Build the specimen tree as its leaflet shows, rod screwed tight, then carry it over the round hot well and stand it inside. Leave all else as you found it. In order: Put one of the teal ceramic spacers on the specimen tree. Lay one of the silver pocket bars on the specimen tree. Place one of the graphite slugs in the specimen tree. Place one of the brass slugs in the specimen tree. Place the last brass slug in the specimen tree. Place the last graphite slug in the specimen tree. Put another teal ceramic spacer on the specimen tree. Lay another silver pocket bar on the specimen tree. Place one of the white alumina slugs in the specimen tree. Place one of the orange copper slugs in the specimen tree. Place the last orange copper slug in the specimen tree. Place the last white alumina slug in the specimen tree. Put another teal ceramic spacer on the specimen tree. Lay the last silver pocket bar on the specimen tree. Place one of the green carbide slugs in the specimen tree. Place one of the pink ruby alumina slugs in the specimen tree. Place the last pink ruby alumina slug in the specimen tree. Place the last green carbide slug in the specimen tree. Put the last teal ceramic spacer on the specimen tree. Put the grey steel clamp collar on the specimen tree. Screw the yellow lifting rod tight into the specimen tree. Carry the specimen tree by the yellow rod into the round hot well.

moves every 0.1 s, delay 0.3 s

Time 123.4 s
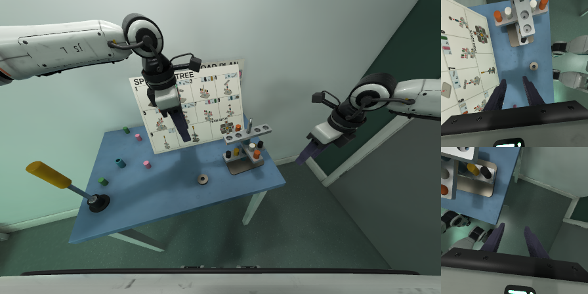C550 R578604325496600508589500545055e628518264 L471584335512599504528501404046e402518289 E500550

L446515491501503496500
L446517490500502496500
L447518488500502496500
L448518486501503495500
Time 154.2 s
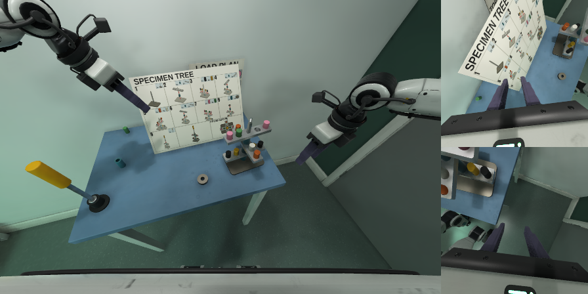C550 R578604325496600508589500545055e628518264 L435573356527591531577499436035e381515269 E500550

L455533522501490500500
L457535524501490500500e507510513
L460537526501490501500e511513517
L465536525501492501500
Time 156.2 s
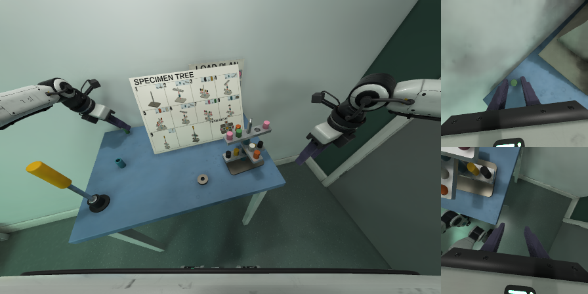C550 R578604325496600508589500545055e628518264 L390617380515591539593500464035e389537281 E500550

hold
hold
hold
L500500500500500500477
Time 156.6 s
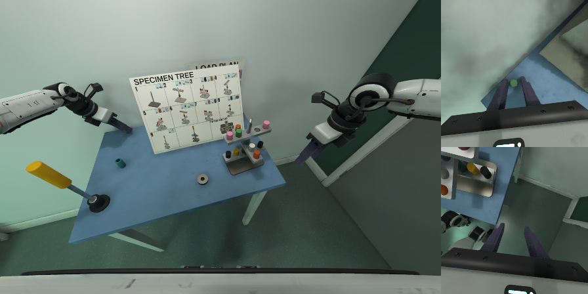C550 R578604325496600508589500545055e628518264 L390620380515591540593500464035e390539281 E500550

hold
hold
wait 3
L500494500
L500484499500500500493
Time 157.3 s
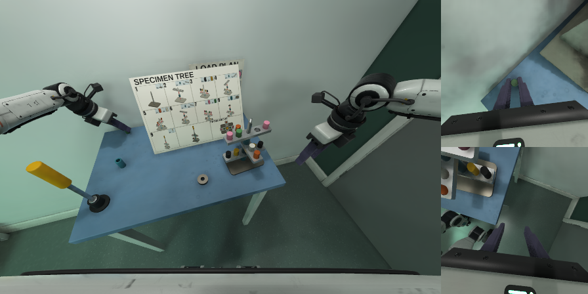C550 R578604325496600508589500545055e628518264 L390620380515591540593500464019e390539281 E500550

L501471498500501500504
L505458496499502500500
L511452491499505500500
L518451485499510500500
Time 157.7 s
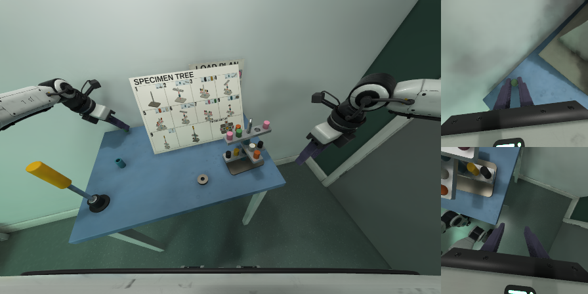C550 R578604325496600508589500545055e628518264 L390615380515591540593500464018e389537280 E500550

L525456480498514501500e491478487
L534464475497517501500e493480488
L541472473496519501500
L545479472497519501500
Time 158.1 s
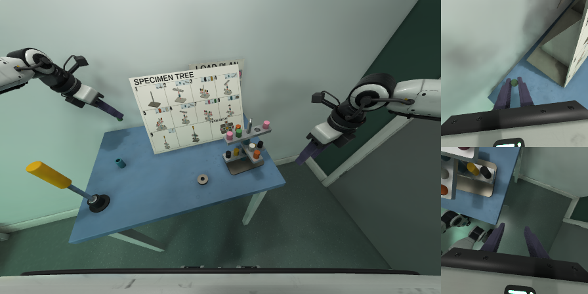C550 R578604325496600508589500545055e628518264 L396594375519591537589501454018e384528276 E500550

L549484473497519501500
L551488475497518501500
L552490477497518502500
L553491479498518502500e510490509
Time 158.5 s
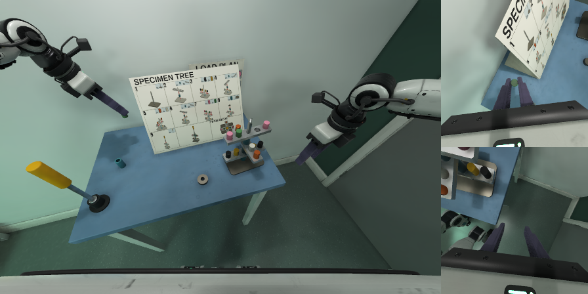C550 R578604325496600508589500545055e628518264 L414582363525593528573501431018e381521271 E500550

L555491481498517501500e515488514
L555491484498514501500
L556490487499511502500
L557490489499508502500
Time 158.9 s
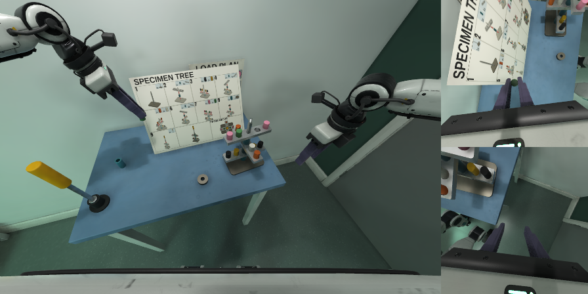C550 R578604325496600508589500545055e628518264 L437578353528595517551500414018e384517273 E500550

L557489491499504501500
L557487494
L556486497e535485518
L556486499
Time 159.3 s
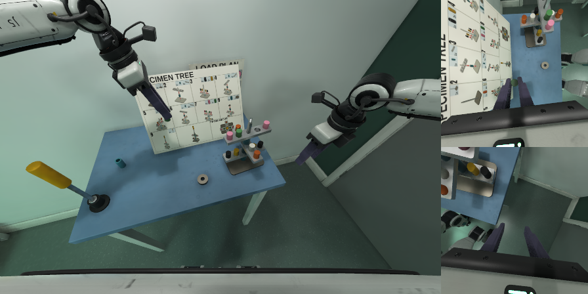C550 R578604325496600508589500545055e628518264 L462573347527596511538500407018e394512282 E500550

L557486501
L557486503
L556486504
L556487505
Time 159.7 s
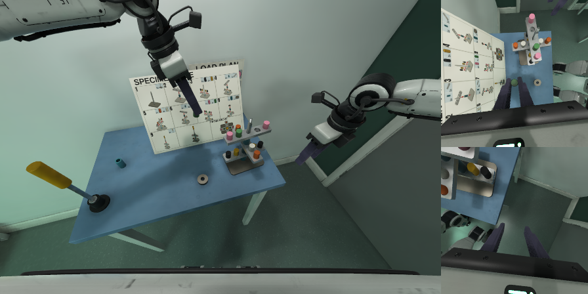C550 R578604325496600508589499545055e628518264 L488567346527596510538500407018e410507290 E500550

L556491505
L554497504
L547505500
L537514496
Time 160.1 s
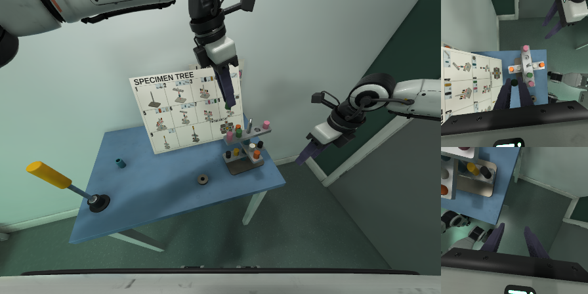C550 R578604325496600508589499545055e628518264 L513561348527596510538499407018e432504296 E500550

L525523492e517506501
L516531488
L509529488500501500500
L503520493
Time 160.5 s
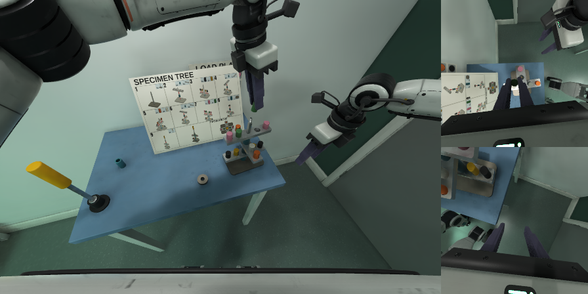C550 R578604325496600508589500545055e628518264 L532565347527596511538500407018e452506297 E500550

L500511497
L500505499
L500502500
L500501500
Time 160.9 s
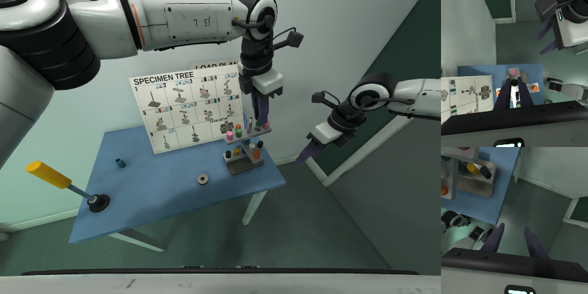C550 R578604325496600508589500545055e628518264 L536576343527596511537500407018e453509298 E500550

hold
hold
hold
L500504500
L499508500499499501500
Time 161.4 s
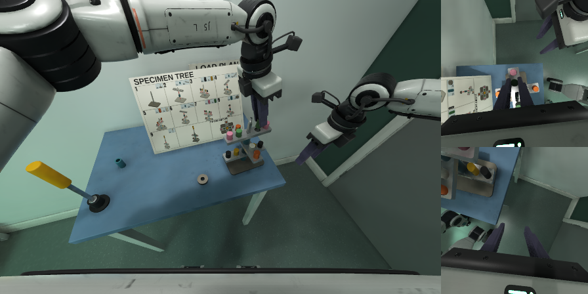C550 R578604325496600508589500545055e628518264 L536577342527596510537500407018e453510298 E500550

L500507500
L501504500
L501503500
L501503500
L501503500501500497500
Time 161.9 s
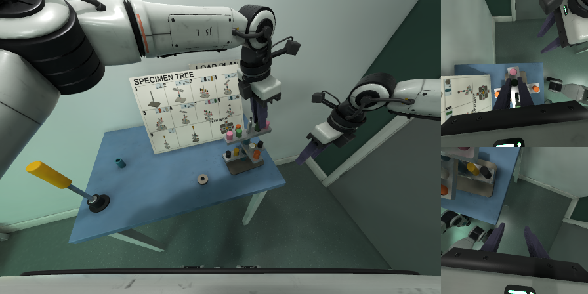C550 R578604325496600508589500545055e628518264 L536579342526596510538499407018e453511298 E500550

L500503500503500493500
L498503500502500493500
L499504500501500495500
L500503500
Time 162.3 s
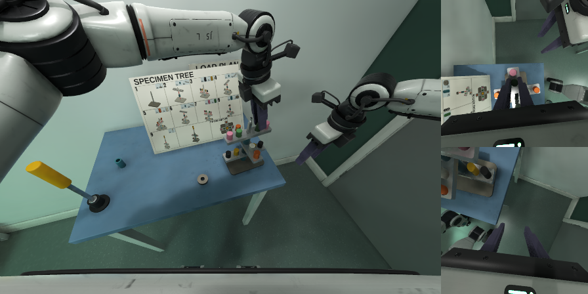C550 R578604325496600508589500545055e628518264 L536581342527596510538499407018e452512299 E500550

L500502500
hold
hold
hold
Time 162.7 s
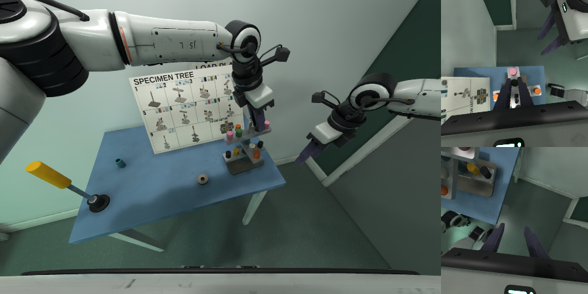C550 R578604325496600508589500545055e628518264 L536582342535593513538499407018e446512299 E500550

hold
L500500500500500500522
hold
hold
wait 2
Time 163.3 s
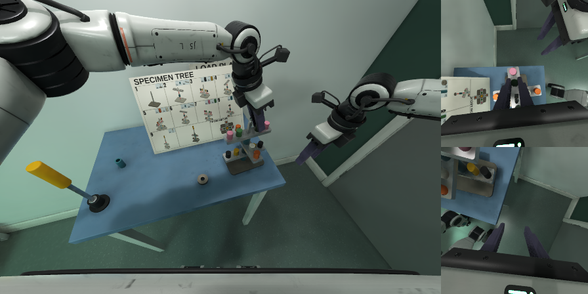C550 R578604325496600508589500545055e628518264 L536582342535593513538499407018e446513299 E500550

hold
L500495500
L500485500
L497475498501500499500
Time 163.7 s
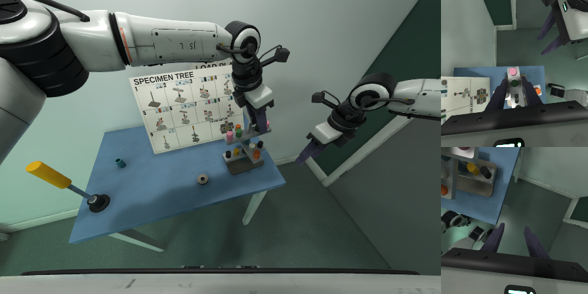C550 R578604325496600508589500545055e628518264 L536582342535593513538499407040e446513299 E500550

L491468495
L482467491501501498500
L471473488501501498500
L459483486500500498500
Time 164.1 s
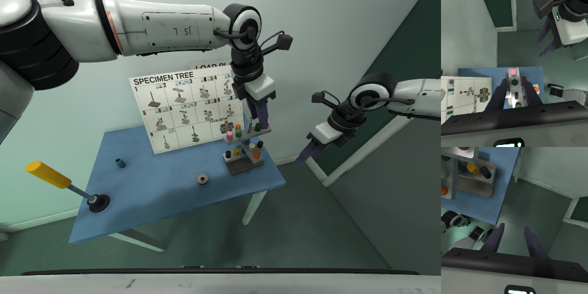C550 R578604325496600508589500545055e628518264 L535574342535593514538499407040e444510299 E500550

L449492484500500498500e444494486
L444501485500501499500e442499482
L442507487e445506480
L442512489499501500500e448511478
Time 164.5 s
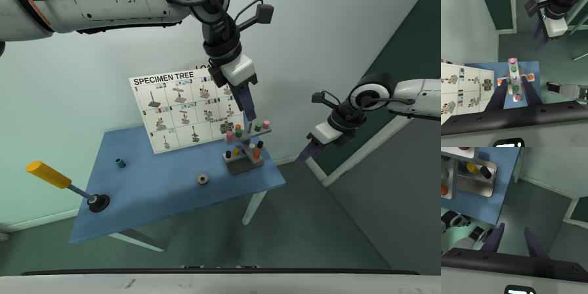C550 R578604325496600508589500545055e628518264 L520564336539591515537500407040e429503295 E500550

L442516490
L442518491
L443519493
L444521494500501501500
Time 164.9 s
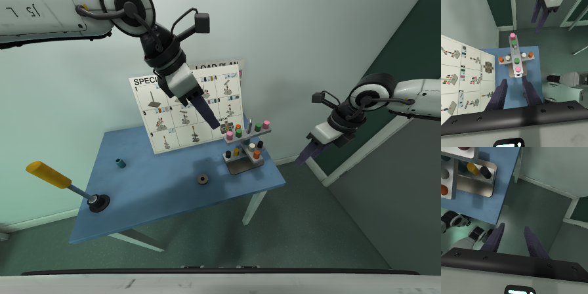C550 R578604325496600508589500545055e628519264 L494567331540590515536500407040e404505286 E500550

L444522495e468518468
L444523496e472517467
L445523498e476517468
L446524500
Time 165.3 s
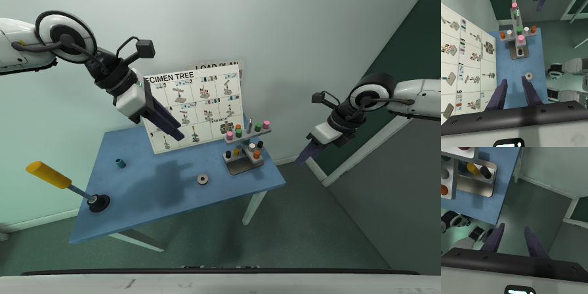C550 R578604325496600508589500545055e628518264 L469576328540590515536500407040e385514273 E500550

L446525501
L446526502
L446526503
L447527504500501501500
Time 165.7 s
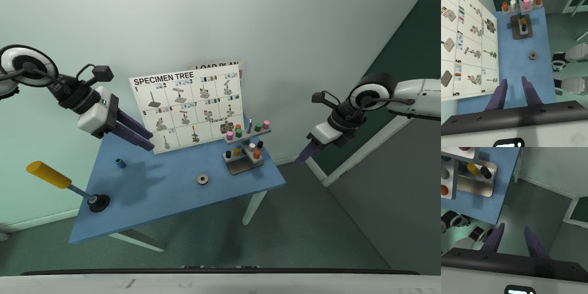C550 R578604325496600508589500545055e628518264 L444586327540590515535500406040e373522258 E500550

L448529506
L453529507
L461527506
L472522505
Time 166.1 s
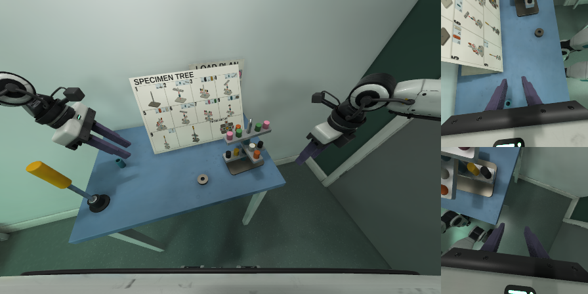C550 R578604325496600508589500545055e628518264 L420598329540590514534500406040e369529249 E500550

L485515503e502500503
L495509502e502497503
L498504501e500499501
L499502500
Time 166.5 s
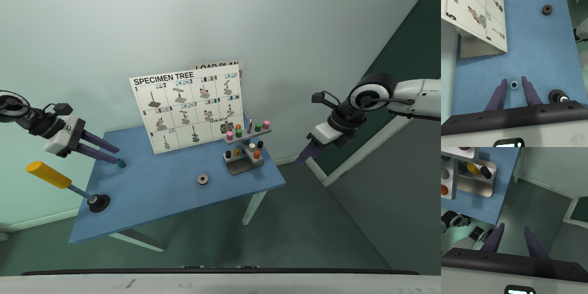C550 R578604325496600508589500545055e628519264 L405609331540590514534499406040e369532248 E500550

hold
hold
hold
L500510500
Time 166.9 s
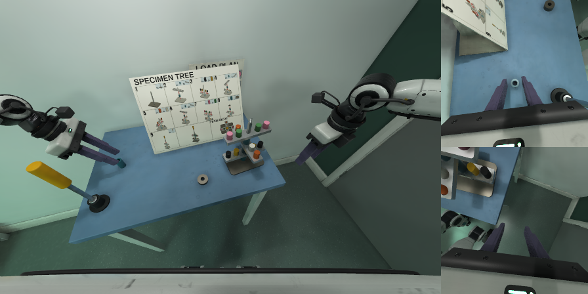C550 R578604325496600508589500545055e628518264 L404611331540591514534500406040e369531249 E500550

L499519500
L499519500
L500513500
L501508500
hold
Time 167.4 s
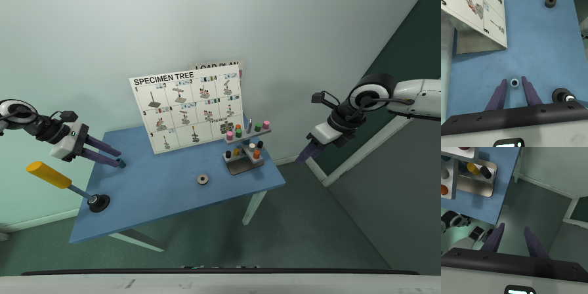C550 R578604325496600508589500545055e628518264 L404615331540591514534500406040e369532250 E500550

L500501500
hold
hold
L500500500500500500474
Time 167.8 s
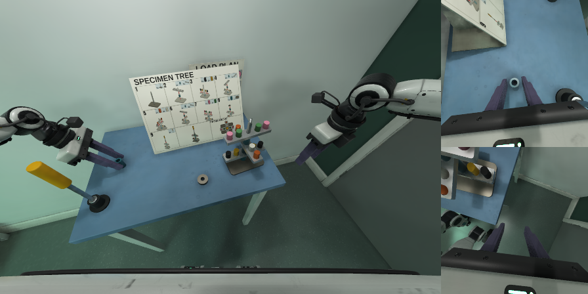C550 R578604325496600508589500545055e628518264 L404619331540591514534500406040e369533251 E500550

hold
hold
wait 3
L500496500
L500489500
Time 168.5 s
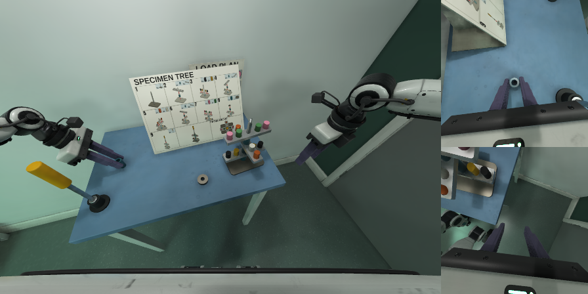C550 R578604325496600508589500545055e628518264 L404619331540591515535500406024e369533251 E500550

L508482501
L520477502
L533475503
L545474504
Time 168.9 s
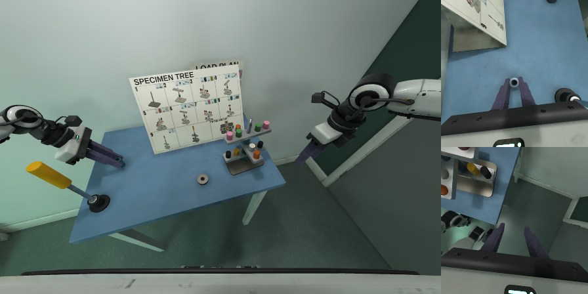C550 R578604325496600508589500545055e628518264 L404617331540591515535500406023e369533250 E500550

L552475504500499500500e506490514
L553475503e508486517
L553475503500499499500
L554474503
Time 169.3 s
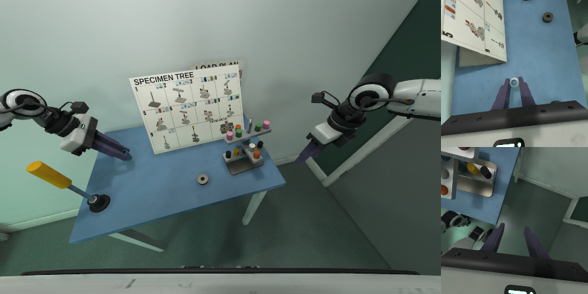C550 R578604325496600508589500545055e628518264 L418607333539591515535500406023e370530252 E500550

L554474502
L553474502
L553474503500499499500
L554475503e526480528
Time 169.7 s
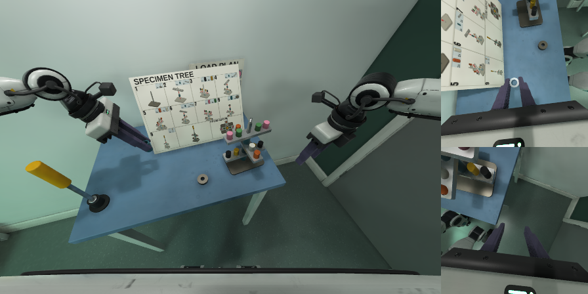C550 R578604325496600508589500545055e628518264 L442595334539591515536500407023e375524261 E500550

L553474502
L553474502500499500500
L553474502
L553474503
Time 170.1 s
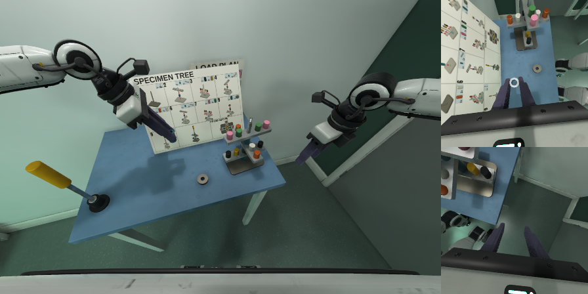C550 R578604325496600508589499545055e628518264 L466583335539591515537500407023e385517274 E500550

L554475503501499499500e540480520
L554476503e543480517
L554478504
L553480504500499499500
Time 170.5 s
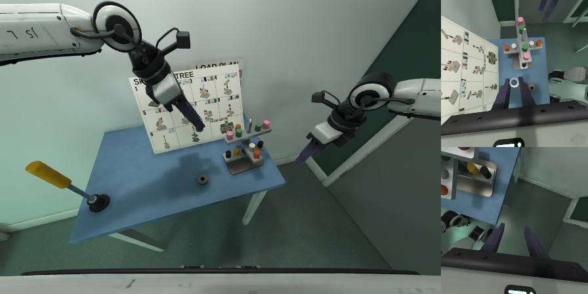C550 R578604325496600508589500545055e628518264 L490572336539591515538500407023e400509285 E500550

L548484504
L540491503
L527498502
L513504502
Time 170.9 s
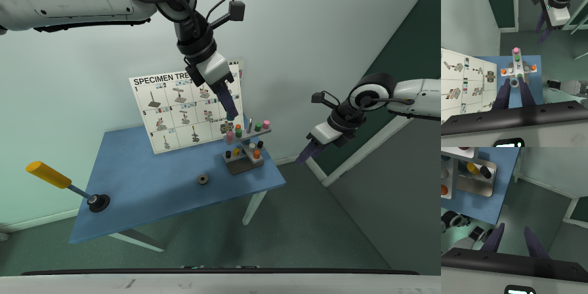C550 R578604325496600508589500545055e628518264 L514562337539591516539499408023e421502292 E500550

L504505502
L501503501
hold
hold
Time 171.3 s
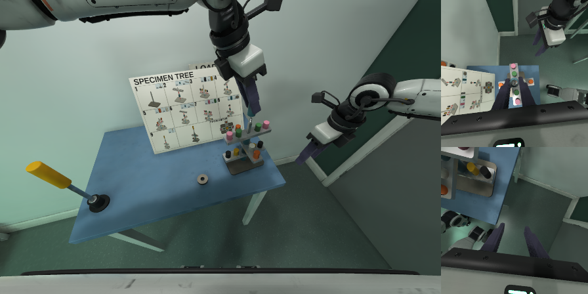C550 R578604325496600508589500545055e628518264 L527561338539591516540499408023e432501295 E500550

hold
L500504500500499501500
L500509500
L501511500
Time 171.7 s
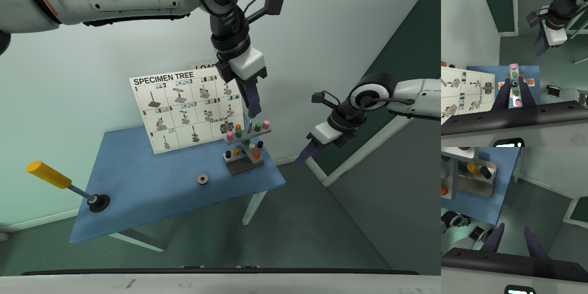C550 R578604325496600508589500545055e628518264 L527562339539590517540500408023e433502295 E500550

L500512500
L499513500
L499513500501500500500
L500514500
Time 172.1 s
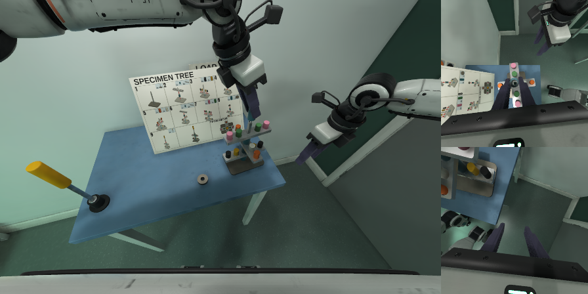C550 R578604325496600508589500545055e628518264 L527565339538591517541500409023e433502295 E500550

L500516500
L500519500
L500519500
L500514500
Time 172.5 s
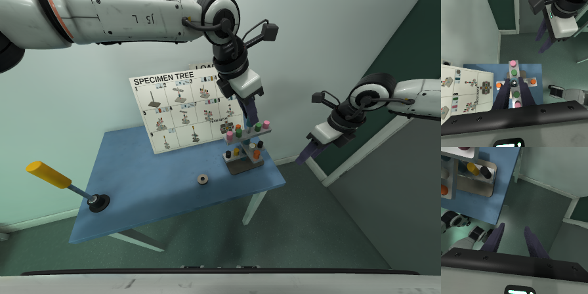C550 R578604325496600508589500545055e628518264 L527572339538591518541501409023e433505296 E500550

L500509499e502499500
L500504500e502498500
hold
hold
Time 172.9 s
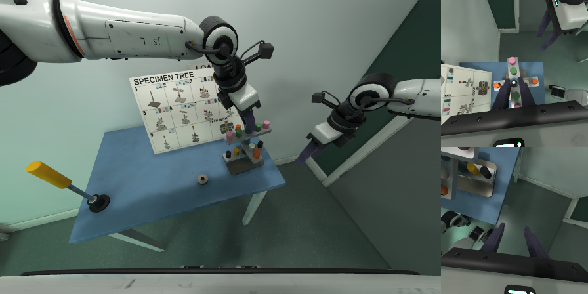C550 R578604325496600508589500545055e628518264 L527579339538591517540501409023e433508297 E500550

L500500500
hold
hold
L500500500500500500523
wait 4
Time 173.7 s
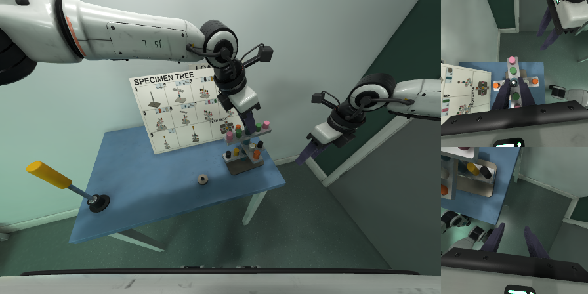C550 R578605325496600508589500545055e628518264 L527580339538591518540501409023e433508297 E500550

hold
R499498499 L500496500
R497493498 L500488500
R490492494 L496483499500499501500
R479496489500499500500 L489483497499497501500
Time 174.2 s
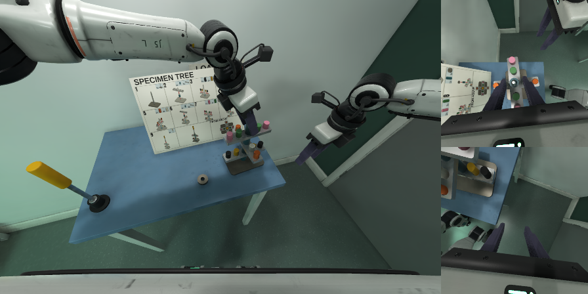C550 R578604325496600508589500545055e628518264 L527580339538591518540501409046e433508297 E500550

R469499484 L476485493499494502500
R459502480499499500500 L461488490498489503500
R453505479499498500500e481491523 L452491486497485504500
R451506480e475490527 L449493484497483504500
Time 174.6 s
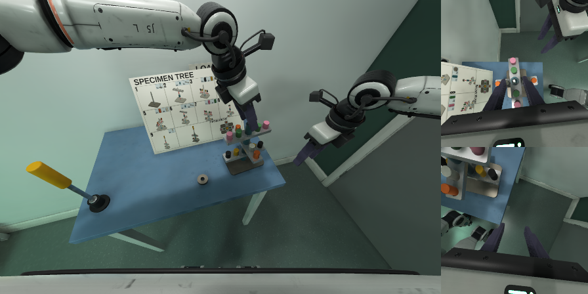C550 R573602322496600508589500545055e627517265 L525573338537591518542501409046e431504296 E500550

R451505481500499501500e471492528 L448494483496482505500
R450504483500498501500 L447494483495481505500
R449504487 L446495482495481504500e469488475
R448505489 L446495481495482504500
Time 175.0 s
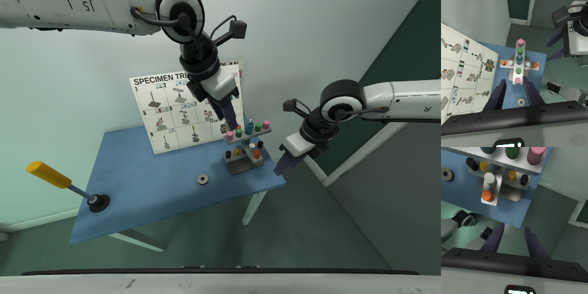C550 R553604313497600508588499547055e619514275 L505569332528593522561500420046e417497289 E500550

R448505492500499501500 L447495481495483504500
R448506495500498501500 L447495480495483504500
R448506499e450502520 L447495480495483503500
R448507504 L447496480495482503500
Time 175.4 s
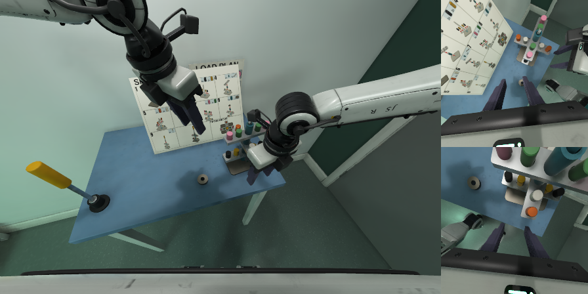C550 R530606307496600508588499548055e602512288 L482566324517596523581500441046e403492278 E500550

R449509509500499501500 L447495479494482502500e472507469
R452512513 L447495479494482502500e473510468
R459513517 L447495479494482502500e475515469
R469514517 L447496479494482502500
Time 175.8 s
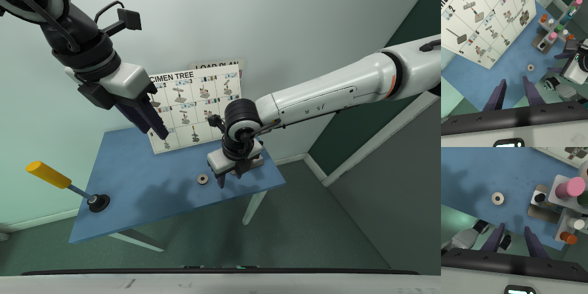C550 R507609306496600507587500550055e579513298 L458564316508598519593500464046e388494265 E500550

R481513514 L448496480494481501500
R492511508 L449496480493480501500
R498508504501500500500 L450497480493480501500
R500504502 L450498480494481501500
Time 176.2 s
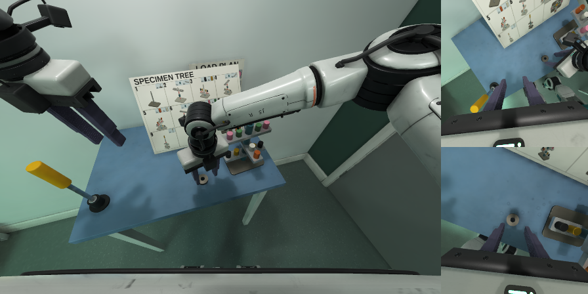C550 R489614312496600507586500550055e561520301 L435561306502599513600499491046e376501250 E500550

R500501501 L453501483495483500500
L461504486496486500500
L473506491497491501500
L486507496498496501500
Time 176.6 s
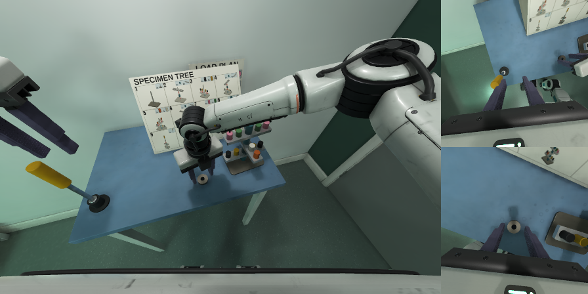C550 R486618315496600507586500551055e558523301 L413560297500600504598499521046e368515238 E500550

L494506499499498501500
L498504499
hold
hold
